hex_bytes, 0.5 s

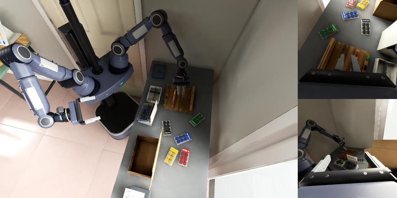R -308 738 376, 92 16 35, 34 12 -93, 110. L 193 1009 622, 1 83 -55, -100 0 -2, 20. Base. Camera 1131, -3 87 50, 100 4 0

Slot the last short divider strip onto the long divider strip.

8008008008008008000007706D09DA657824A87D1C800800800
